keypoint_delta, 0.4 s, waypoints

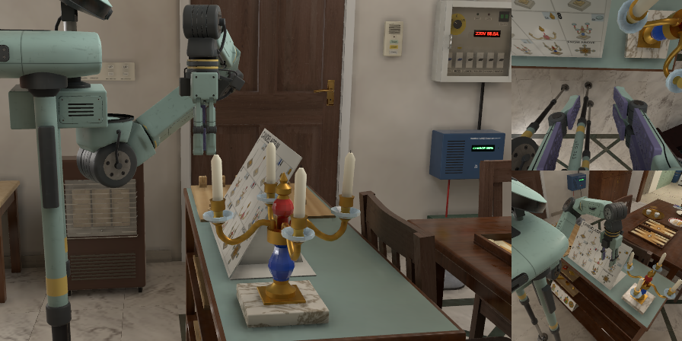R -105 224 1307, 1 100 -3, 19 -3 -98, 46. Base. Camera 515, 0 21 98, 100 -2 0

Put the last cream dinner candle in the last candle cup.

done
